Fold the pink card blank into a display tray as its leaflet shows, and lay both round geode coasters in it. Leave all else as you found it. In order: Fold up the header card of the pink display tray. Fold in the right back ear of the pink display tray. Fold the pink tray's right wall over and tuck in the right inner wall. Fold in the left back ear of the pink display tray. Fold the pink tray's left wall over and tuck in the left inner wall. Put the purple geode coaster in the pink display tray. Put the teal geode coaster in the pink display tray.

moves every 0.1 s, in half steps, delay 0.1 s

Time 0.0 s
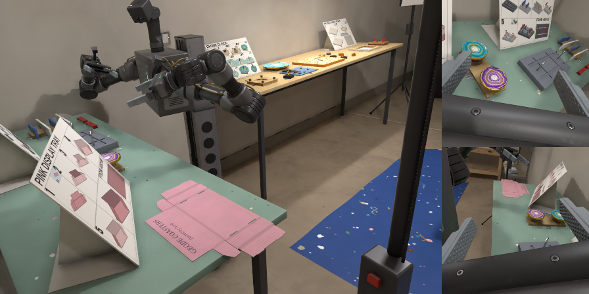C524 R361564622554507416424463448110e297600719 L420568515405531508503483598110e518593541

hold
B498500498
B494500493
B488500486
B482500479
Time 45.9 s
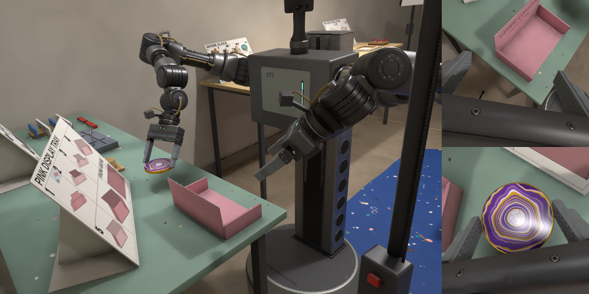C524 R441617480474580445410499543093e432538571 L516587410431567526535500594110e626550405

R591500424499474498500
R591502426500474500500
R591502426500474500500
R591502426500476500500
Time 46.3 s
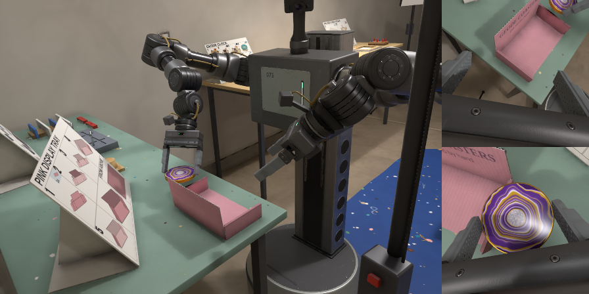C524 R460618464485580442403500525093e439538554 L516587410431567526535500594110e626550405

R591502426498476501500e544506427
R591502426498474501500e546506431
R591504426499474498500e548508434
R585504428499476498500e548516437
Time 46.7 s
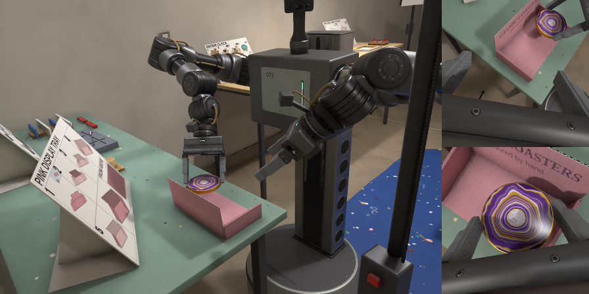C524 R479619448495580440400499507093e448539538 L516587410431567526535500594110e626550405

R576508429500480500500e549522439
R550516433498486501500e542526447
R527524441
R508518464
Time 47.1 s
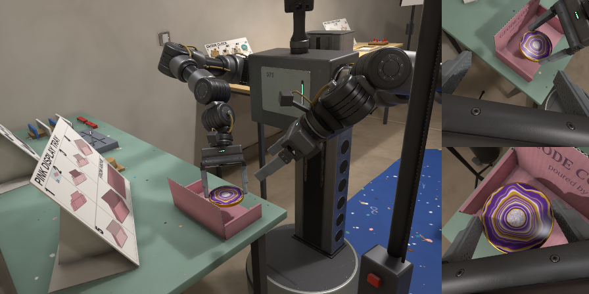C524 R493622433503580440400499494093e458543525 L516587410431567526535500594110e626549405

R500506488499500498500
hold
hold
hold
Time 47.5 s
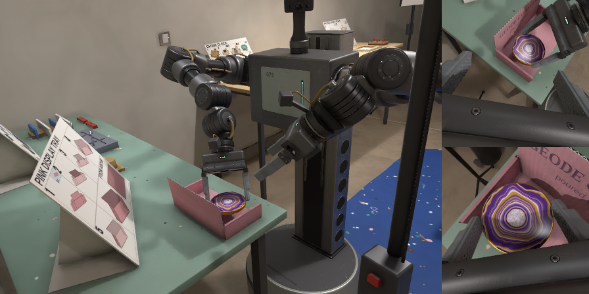C524 R493623430504579439400500494093e460546522 L516587411431567526535500594110e626550405

R500526500
R499550498
R497554499
R498538501
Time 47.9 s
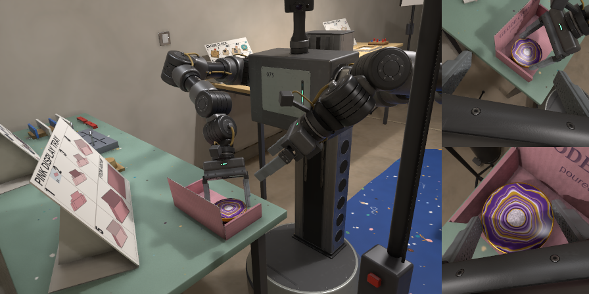C524 R493630430504579439400500494093e460550521 L516587410431567526535500594110e626550405

R501522502
R501510502500500500514
R500502500500500500511
hold
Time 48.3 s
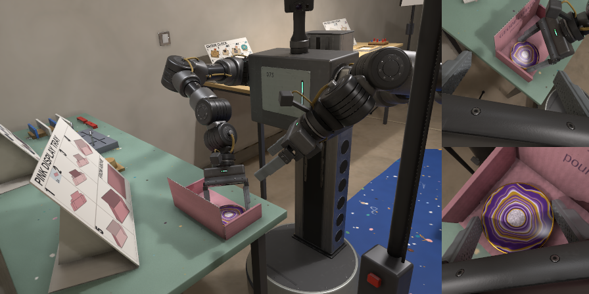C524 R493634430504579439400500494093e460554521 L516587411431567526535500594110e626550405

hold
hold
R499498503
hold
hold
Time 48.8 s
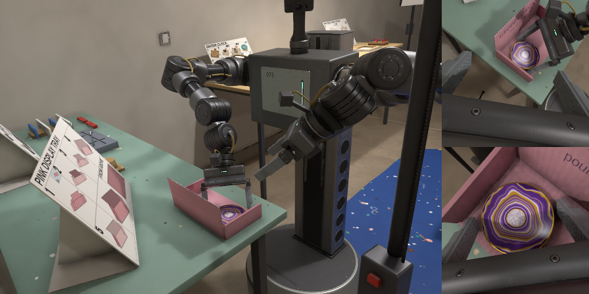C524 R493634430504579439400500494104e460554521 L516587410431567526535500594110e626550405

hold
R499468503
R500436507
R492426517
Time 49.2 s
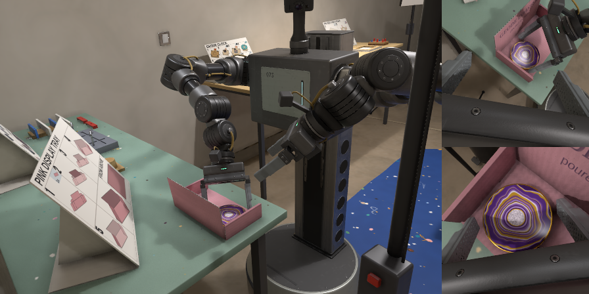C524 R493630430504579439400500494104e459553521 L516587410431567526535500594110e626550405

R480440532500502500500
R458458550500504500500e466460547
R443476567500506500500e454466562
R433486578500508500500
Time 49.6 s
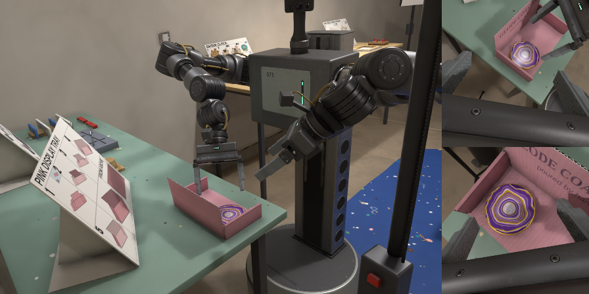C524 R487619438502579439400500496104e455543528 L516587410431567526535500594110e626550405

R430490584500508500500
R427492586500508500500
R428492585502508499500
R427492586502508499500e453490594
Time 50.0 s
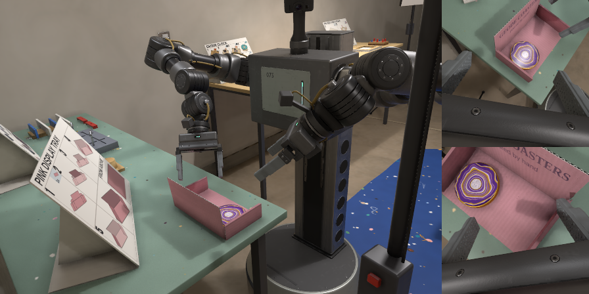C524 R473616456499579439400500502104e443539545 L516587410431567526535500594110e626550406

R427492586500508500500e458492595
R427492586500508500500e463496599
R428492585500508500503
R428494588500508500500
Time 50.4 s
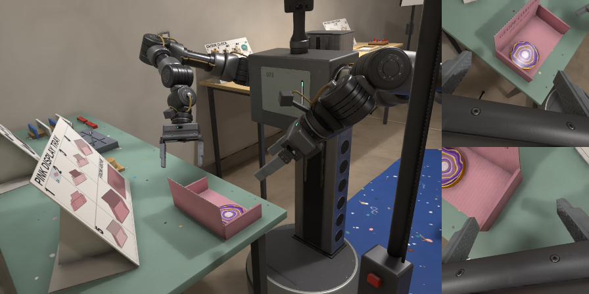C524 R457615474495579439400500508104e434538565 L516587411431567526535500594110e626550405

R428492585500508500500
R428492585500508500500e486504606
R426492582500508500500e491508602
R423494572501508502500e495514593
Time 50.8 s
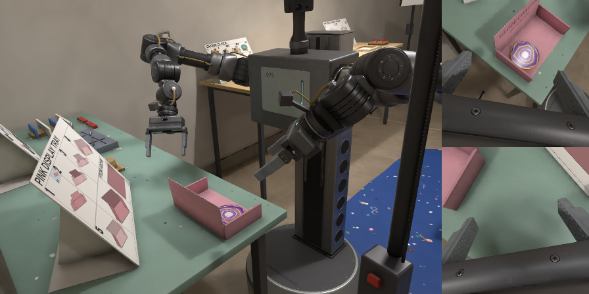C524 R442613492492579439401500514107e429540588 L516587411431567526535500594110e626550406

R417496559500508500500e500516578
R409496543500508500500e501516558
R404496527500508500500
R397498513500510500500
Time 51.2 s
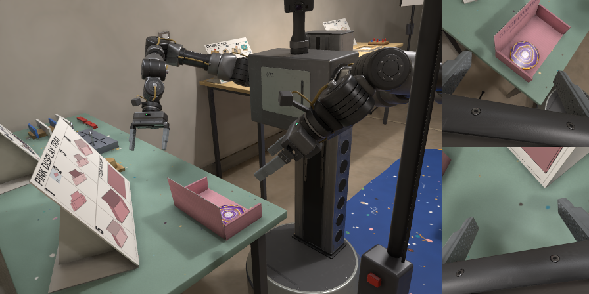C524 R424612503488578439402500519107e428543605 L516587411431567526535500594110e626550405

R391498500500510500500
R389500492501510502500
R388500488501508502500
R387500486500508500500
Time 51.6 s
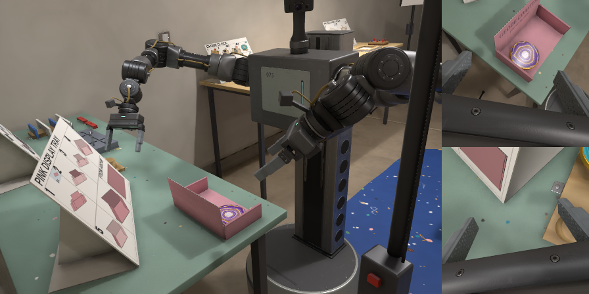C524 R402612503484579440403500525107e427546605 L516587411431567526535500594110e626550406

R387500486498508501500e495504451
R387500486499510503500
R387498486499510503503
R389500485500510500500
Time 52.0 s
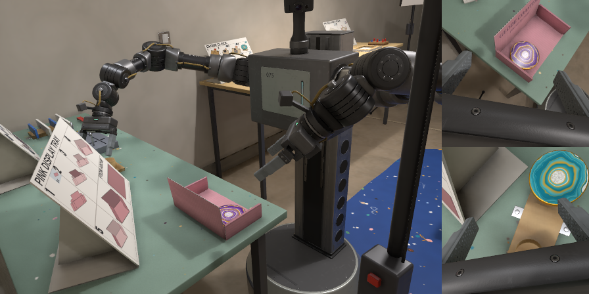C524 R378612501481578441405500531107e426547595 L516587411431567526535500594110e626550406

R394500486500508500500
R435500491
R476498496
R499498498499502503500
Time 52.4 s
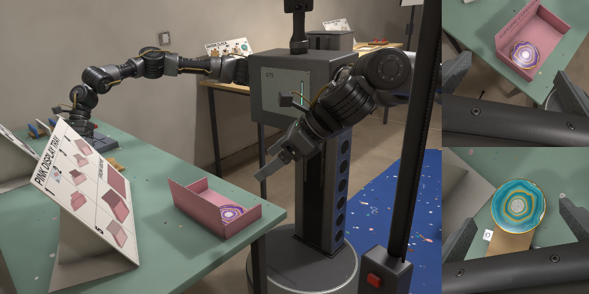C524 R361612498479579442406501534110e427551579 L516587410431567526535500594110e626550406

hold
hold
hold
hold
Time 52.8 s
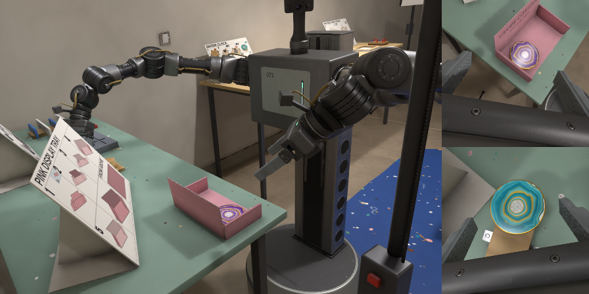C524 R361612498478578442406500535110e426551579 L516587411431567526535500594110e626550406

hold
hold
hold
R493526481
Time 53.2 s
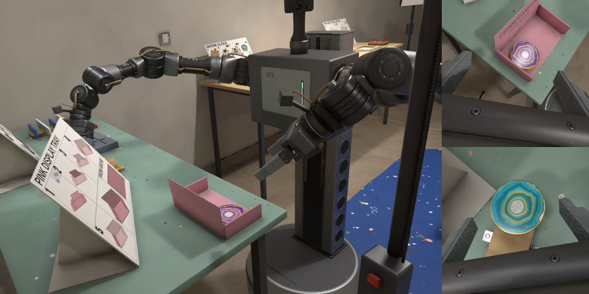C524 R361612498478578442406500535110e426551579 L516587411431567526535500594110e626550405

R485550465
R486556466
R493542481
R498524497
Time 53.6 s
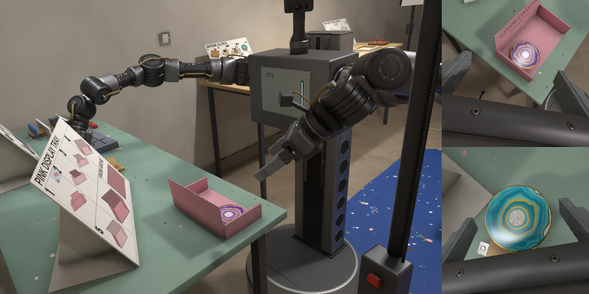C524 R358621492478578442406500535110e427557571 L516587410431567526535500594110e626550406

R501508502
R501502502
hold
hold
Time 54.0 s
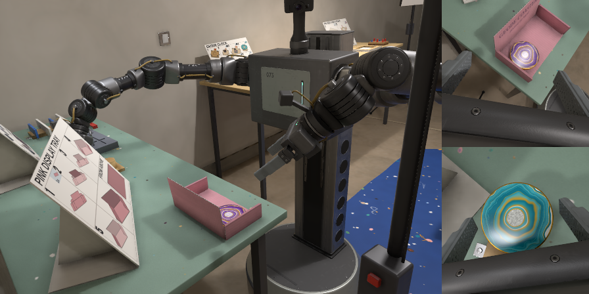C524 R358623493478578442406500535110e427560571 L516587411431567526535500594110e626550406

R500500500500500500460
R500500500500500500460
R500500500500500500460
R500500500500500500460
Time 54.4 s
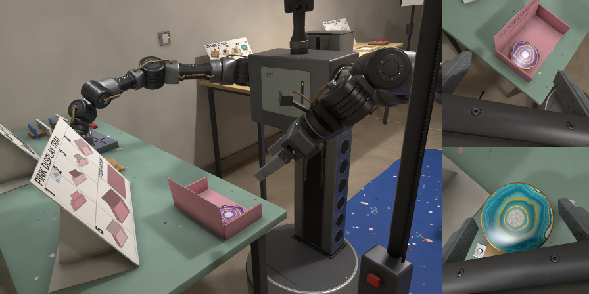C524 R358623492478578442406500535100e427560570 L516587411431567526535500594110e626550405

R500500500500500500460
R500500500500500500490
R500500500500500500490
R500500500500500500490
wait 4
R510478508
R525460517500498500500
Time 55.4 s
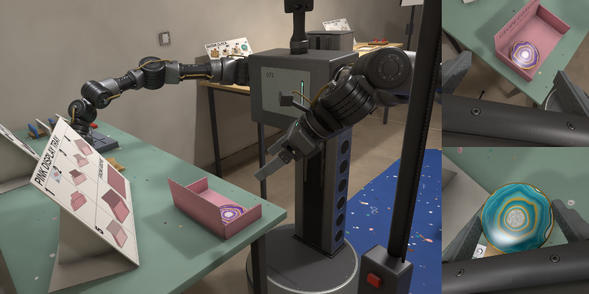C524 R358623492478578442406500535092e427560570 L516587411431567526535500594110e626550405

R551458529500492500500
R575474536499488498500
R592490541499484498500
R600498543499482498500
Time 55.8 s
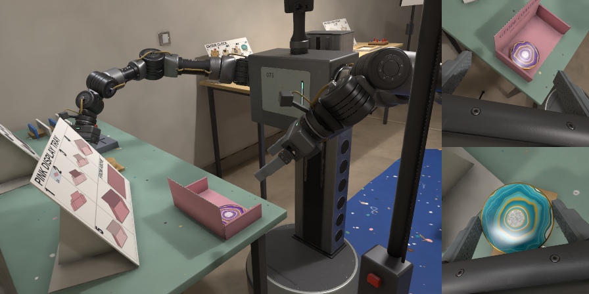C524 R368616497480578441405499531092e426552585 L516587410431567526535500594110e626550405

R603500544502480499500e506484588
R604500541502480499500e508486577
R604500529501480497500e508494561
R602500516499480498500e507498545
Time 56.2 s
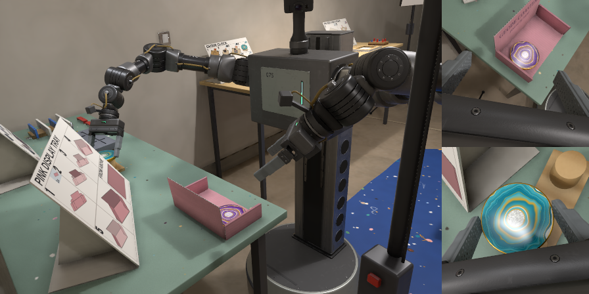C524 R389616506488578439402499519092e426549604 L516587411431567526535500594110e626550405

R598502498499480498500
R596504480502480499500
R591502461502482499500
R591502445500482500500
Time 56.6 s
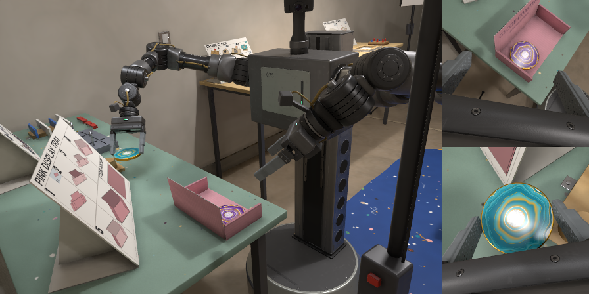C524 R409616507497578438400500505092e427549609 L516587411431567526535500594110e626550405

R589502435499480498500e496490441
R587504431499480498500e497490431
R587504431500482500500e499490427
R588504430500482500500e501494423
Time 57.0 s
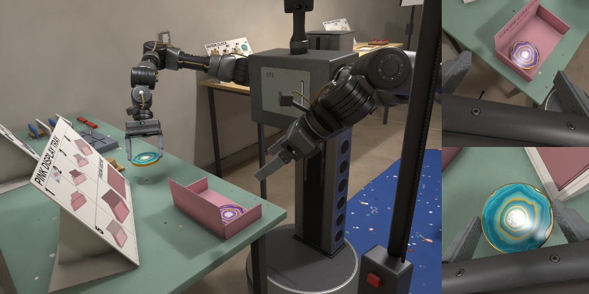C524 R428617494505578438400500491092e427547598 L516587411431567526535500594110e626550406

R588502430500482500500e506496419
R588504430500482500500e510494418
R586502430499482498500e514492418
R586502430499480498500
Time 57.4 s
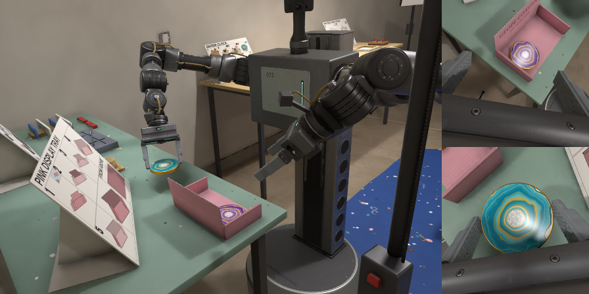C524 R446618479513579440402500479092e428546581 L516587411431567526535500594110e626550405

R587502431500480500500
R587504431498482501500
R582504432498484501500
R573508435500486500500
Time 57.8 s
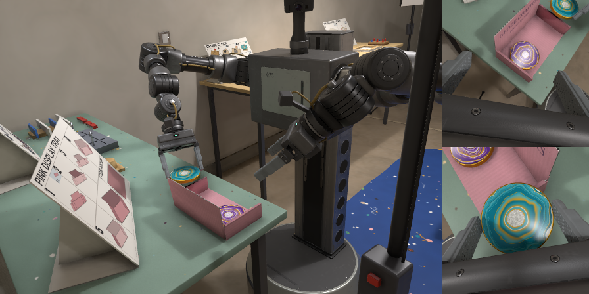C524 R464619464522578442406500465092e432546562 L516587411431567526535500594110e626550406

R556516439500490500500
R538524448
R519518469
R507506489
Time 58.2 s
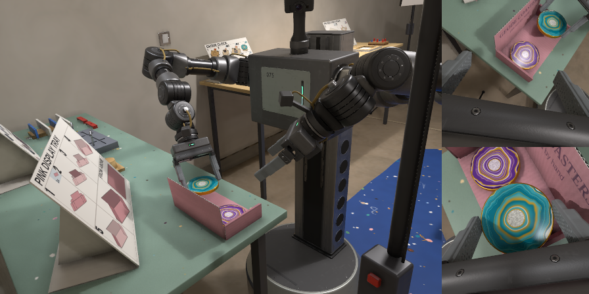C524 R477622451526579444409500458092e438549547 L516587410431567526535500594110e626550406

R500498500
hold
hold
hold
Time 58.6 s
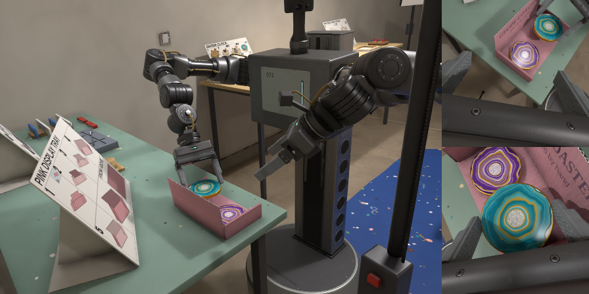C524 R477623450526578443409500459092e439550546 L516587411431567526535500594110e626550406

R501526497e502512492
R502550496e500528488
R501554497e498534489
R499538498
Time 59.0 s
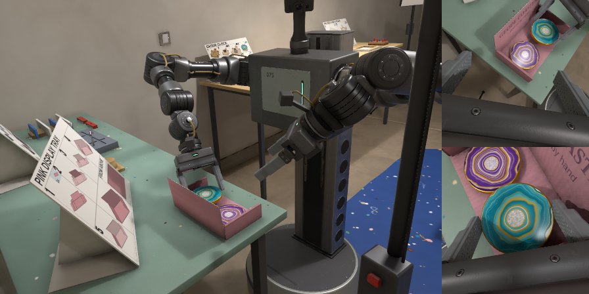C524 R478630449526578444409500458092e439552544 L516587410431567526535500594110e626550406

R500522500
R500508500500500500514
R501500502500500500511
hold
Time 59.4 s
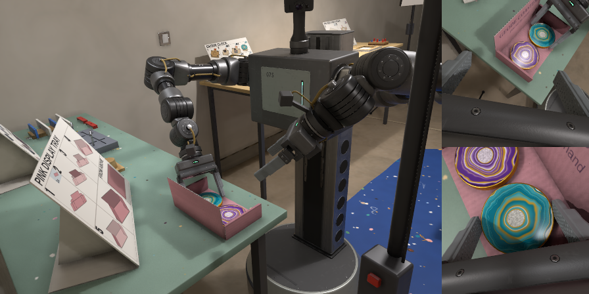C524 R478634449526578444409500458100e439556543 L516587411431567526535500594110e626550405

hold
hold
hold
R499470503
R499440506
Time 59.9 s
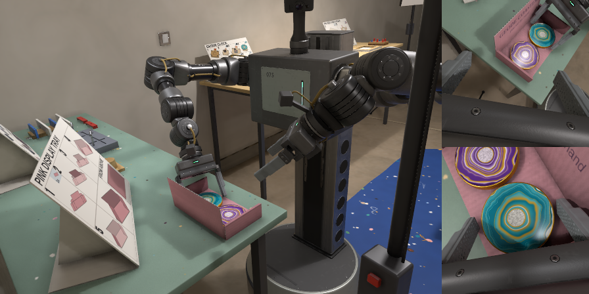C524 R478634449526579444409500458103e439556543 L516587410431567526535500594110e626550405

R494426513499502498500
R490432525499506498500
R483436541497512499500
R476442555497518499503
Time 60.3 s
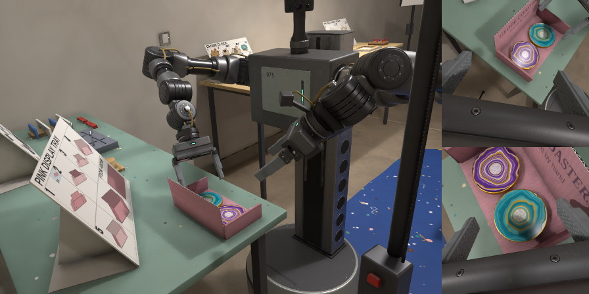C524 R476619453524578442408500461103e438548548 L516587410431567526535500594110e626550405

R472446567497524499500e484454572
R470448576497526499505
R469450579497526499500
R467450580497526499500
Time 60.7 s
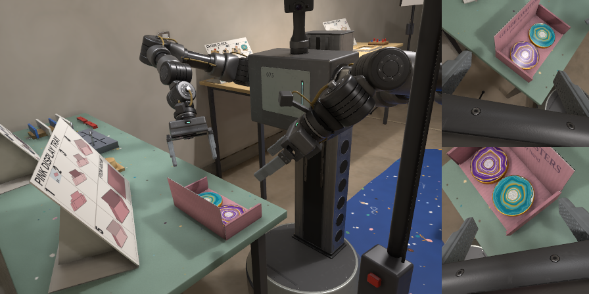C524 R470608468514576437402500478108e434539563 L516587411431567526535500594110e626550405

R466450581497528499500
R470452576497526499500
R482470547497516499500e504474552
R493490516
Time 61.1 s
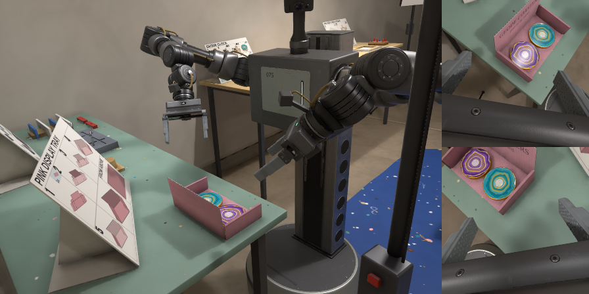C524 R464597483502574433400500496108e433532581 L516587411431567526535500594110e626550405

hold
hold
R500500500
hold
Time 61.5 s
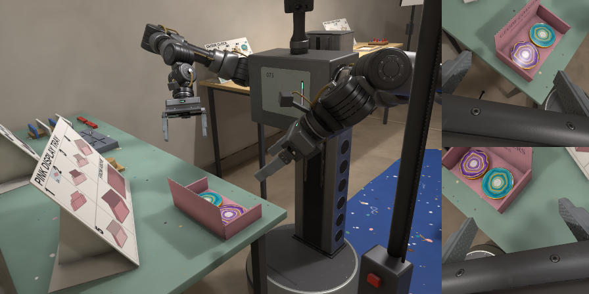C524 R463597484502574433400500497108e433530584 L516587410431567526535500594110e626550406

hold
hold
hold
hold
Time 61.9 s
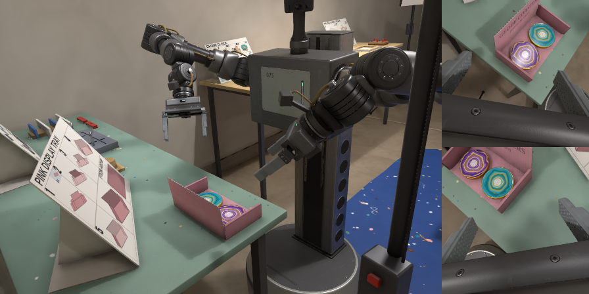C524 R463597484502574433400500497108e433530584 L516587410431567526535500594110e626550406

hold
hold
hold
hold
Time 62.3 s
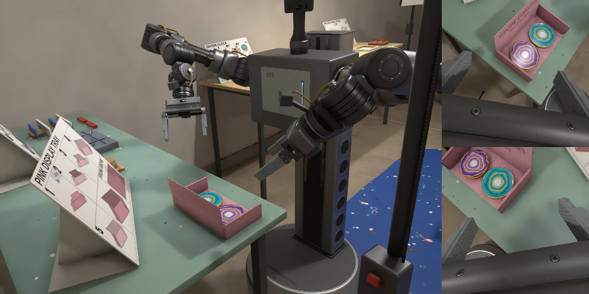C524 R463597484502574433400500497108e433530584 L516587411431567526535500594110e626550406

hold
hold
hold
hold
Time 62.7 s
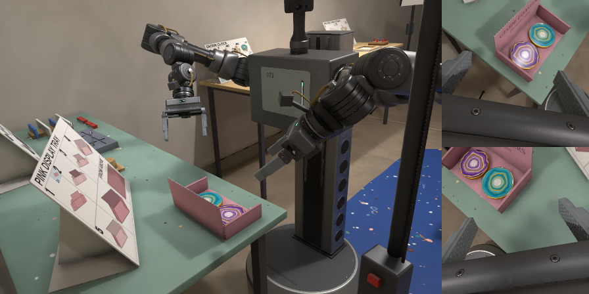C524 R463597484502574433400500497108e433530584 L516587410431567526535500594110e626550406

done
